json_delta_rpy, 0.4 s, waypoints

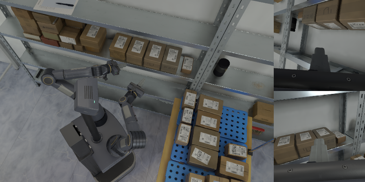R 425 37 1302, 94 33 -7, 33 -95 -2, 0. L 397 229 1288, 93 -9 -36, 6 100 -8, 0. Base. Camera -111 -554 2583, 31 38 -87, 80 -60 2

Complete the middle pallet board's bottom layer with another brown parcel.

{"right": {"position": {"x": 0.1, "y": -1.8, "z": -0.4}, "rotation": {"roll": -0.1, "pitch": 0.2, "yaw": -0.4}}, "left": {"position": {"x": -0.1, "y": -1.7, "z": 0.3}}, "base": {"forward": -3.7, "left": 40.4, "turn_left": 2.7}}
